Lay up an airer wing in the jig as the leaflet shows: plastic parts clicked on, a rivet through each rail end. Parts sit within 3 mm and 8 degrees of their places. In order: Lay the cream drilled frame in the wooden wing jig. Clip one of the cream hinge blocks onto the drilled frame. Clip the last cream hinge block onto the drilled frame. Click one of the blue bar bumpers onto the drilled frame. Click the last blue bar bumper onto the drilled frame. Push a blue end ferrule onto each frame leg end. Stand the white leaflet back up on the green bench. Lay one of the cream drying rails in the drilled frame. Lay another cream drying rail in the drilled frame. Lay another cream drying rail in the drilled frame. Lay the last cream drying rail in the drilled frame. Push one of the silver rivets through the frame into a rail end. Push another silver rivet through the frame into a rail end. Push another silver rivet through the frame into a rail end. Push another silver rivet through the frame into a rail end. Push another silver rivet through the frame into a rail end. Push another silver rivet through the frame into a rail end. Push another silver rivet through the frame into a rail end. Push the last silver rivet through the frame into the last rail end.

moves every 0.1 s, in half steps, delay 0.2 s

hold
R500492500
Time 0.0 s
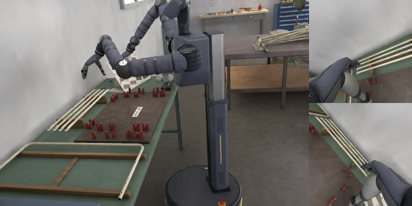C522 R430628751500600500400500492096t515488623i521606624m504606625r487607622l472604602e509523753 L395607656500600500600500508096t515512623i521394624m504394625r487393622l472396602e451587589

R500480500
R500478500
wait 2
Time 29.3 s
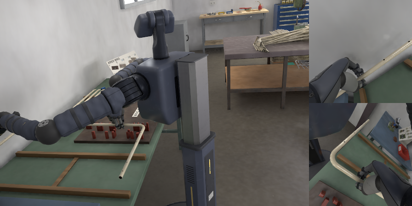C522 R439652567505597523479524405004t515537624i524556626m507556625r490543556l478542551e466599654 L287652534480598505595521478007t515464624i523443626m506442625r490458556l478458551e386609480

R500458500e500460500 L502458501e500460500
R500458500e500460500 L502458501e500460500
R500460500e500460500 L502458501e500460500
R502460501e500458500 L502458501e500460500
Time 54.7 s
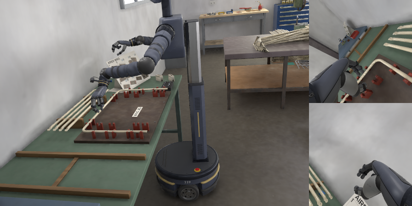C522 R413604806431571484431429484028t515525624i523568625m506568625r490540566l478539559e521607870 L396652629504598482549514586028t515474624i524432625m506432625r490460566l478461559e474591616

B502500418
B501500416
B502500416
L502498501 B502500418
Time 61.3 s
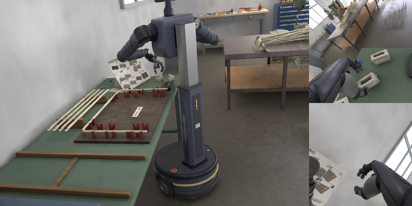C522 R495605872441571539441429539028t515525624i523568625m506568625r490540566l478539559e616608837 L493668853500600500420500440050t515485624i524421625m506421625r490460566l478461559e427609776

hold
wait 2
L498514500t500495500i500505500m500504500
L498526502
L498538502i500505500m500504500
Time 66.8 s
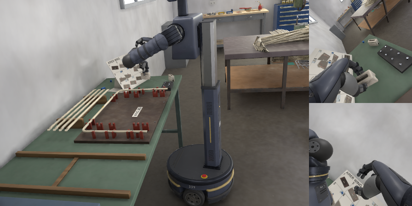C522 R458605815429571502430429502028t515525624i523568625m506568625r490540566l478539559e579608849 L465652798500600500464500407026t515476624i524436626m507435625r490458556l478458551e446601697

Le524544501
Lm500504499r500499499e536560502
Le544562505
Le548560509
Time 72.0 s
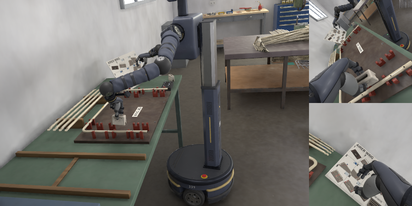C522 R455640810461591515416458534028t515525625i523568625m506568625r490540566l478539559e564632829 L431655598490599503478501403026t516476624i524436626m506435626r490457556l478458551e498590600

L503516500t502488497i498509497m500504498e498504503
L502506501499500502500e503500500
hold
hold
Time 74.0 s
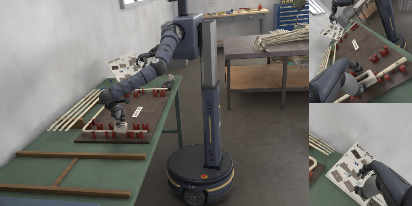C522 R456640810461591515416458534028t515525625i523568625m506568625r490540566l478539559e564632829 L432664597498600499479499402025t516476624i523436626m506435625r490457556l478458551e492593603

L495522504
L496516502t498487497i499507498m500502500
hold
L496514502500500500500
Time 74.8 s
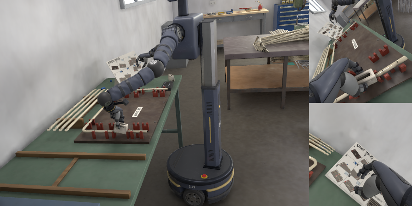C522 R456640810461591515416458534028t515525625i523568625m506568625r490540566l478539559e564632829 L431667597500600498480498402025t517477624i523437625m506435625r490457556l478458551e489595605

L496488502
L496478502
L498476503
L500480503m500504498
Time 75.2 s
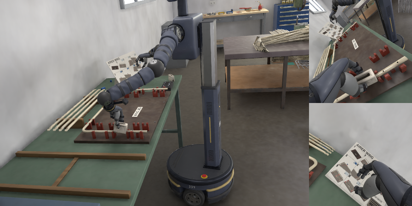C522 R455640810461591515416458534028t515525625i523568625m506568625r490540566l478539559e564632829 L431665597500600499480499402026t515476624i523436626m506435626r490457556l478458551e489594604

hold
L501498498t502488498m500506498
hold
hold
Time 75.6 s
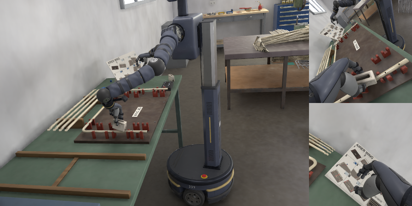C522 R455640810461591515416458534028t515525625i523568625m506568625r490540566l478539559e564632829 L431662597499600499480499402026t512476624i523437626m507434626r490457556l478458551e490592603

L498496499499490492500
L497492498498482483500
L494492498498480479500t503488497
L494494498499480482500
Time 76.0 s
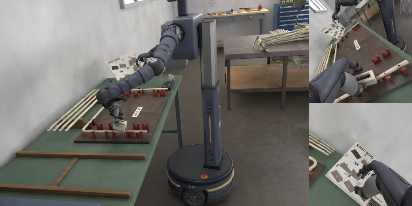C522 R455640810461591515416458534028t515525625i523568625m506568625r490540566l478539559e564632829 L431661597505600498486499401026t513476624i523437626m507434626r490457556l478458551e488592604

L497496498498486489500
hold
L502500501
hold
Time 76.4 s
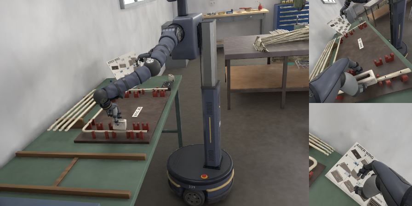C522 R455640810461591515416458534028t515525625i523568625m506568625r490540566l478539559e564632829 L430660596515599499496499400026t514476624i523437626m507434626r490457556l478458551e485593605

hold
hold
L500506500501506498500
L500512500501512498500
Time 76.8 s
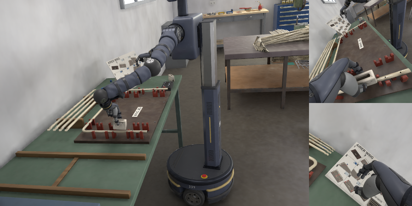C522 R455640810461591515416458534028t515525625i523568625m506568625r490540566l478539559e564632829 L430660596515599498496499400026t514476624i523437626m507434626r490457556l478458551e485593605

L499514502
L500512500500504500500
L503508500
hold
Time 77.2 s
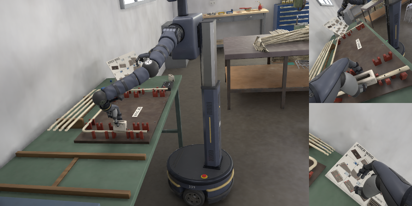C522 R455640810461591515416458534028t515525625i523568625m506568625r490540566l478539559e564632829 L430663596515599498490500400026t514476624i523437626m507434626r490457556l478458551e482594608

L506500499t503488497
hold
L498504499499500494500
L494508501497500488500
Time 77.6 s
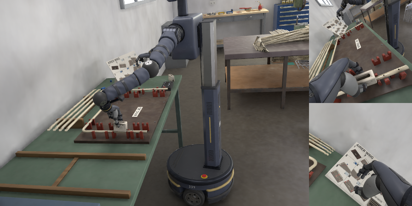C522 R455640810461591515416458534028t515525625i523568625m506568625r490540566l478539559e564632829 L431664596515599498490500401026t515476624i523437626m507434626r490457556l478458551e482595608

L493508502498500486500
L493506502497500488500
L496510502
L497514500
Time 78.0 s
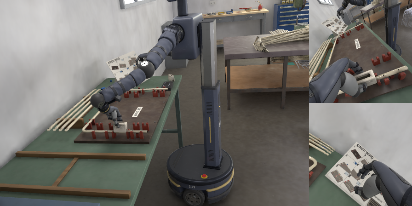C522 R455640810461591515416458534028t515525625i523568625m506568625r490540566l478539559e564632829 L430665596524597497490499401026t515476624i523437626m507435625r490457556l478458551e474597613

L499516502
L497512500
hold
L500502500
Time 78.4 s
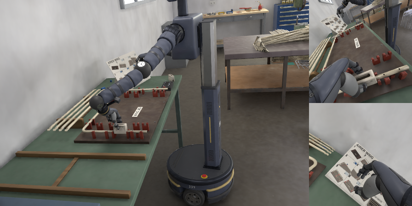C522 R455640810461591515416458534028t515525625i523568625m506568625r490540566l478539559e564632829 L429668597524597496490499401026t515476624i523437626m507435626r490457556l478458551e471597616

hold
hold
Lt503477494i499512497m499510496r500500501l501500501
L500502500t505464486i498518493m499517492r500500502
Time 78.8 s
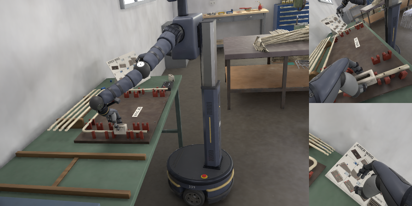C522 R455640810461591515416458534028t515525625i523568625m506568625r490540566l478539559e564632829 L429668597524597496489499401026t515476624i523437626m507435626r490457556l478458551e470597617

L500506500t506458481i497522491m498520490r500500501
L500510500t506458481i497523490m498521490
L502512501t506458481i497523491r500500499l500500499
L500516500
L500520500
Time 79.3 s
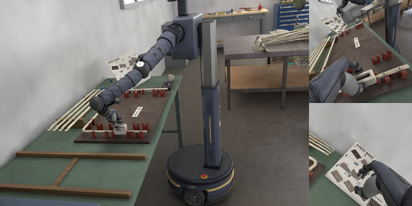C522 R456640810461591515416458534028t515525625i523568625m506568625r490540566l478539559e564632829 L429669596524597496490499401024t515475624i524437626m505435625r490457557l479458552e469597618

L500524500
L502526501
L502528501e485504516
hold
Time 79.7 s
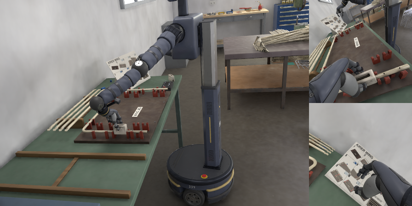C522 R456640811461591515416458534028t515525625i523568625m506568625r490540566l478539559e564632829 L429669597524597496490499401023t515475624i525438626m505436625r490457556l478458551e466597620

L502528501
hold
hold
L503524500t504463486i496519493m501517493r500499499
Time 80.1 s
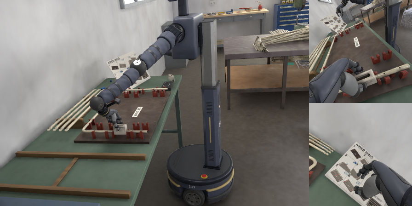C522 R456640811461591515416458534028t515525625i523568625m506568625r490540566l478539559e564632829 L429669597524597496489498401023t515475624i525438625m505436625r490457556l478458551e464596621

L501518498t503467488i496517494m501515494
L500508497t503470490i496515495m500513495
L501498498t502473491i497514495m499512495
L503492500t502475492m499512495
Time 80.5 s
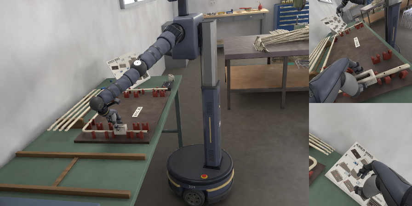C522 R456640811461591515416458534028t515525625i523568625m506568625r490540566l478539559e564632829 L429669597524597496489499401024t516475624i524437626m507436625r490457556l478458551e465596621

L503488500t502476493i498513495
L502488501t502477494i498513496m499511496
hold
Lt502477494i498512496m499510496
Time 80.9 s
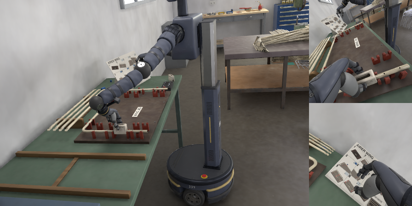C522 R455640810461591515416458534028t515525625i523568625m506568625r490540566l478539559e564632829 L429668597524597496489499401025t515476624i524437626m507435625r490457556l478458551e472597616

hold
Lt502478494
L501506498
L500512500
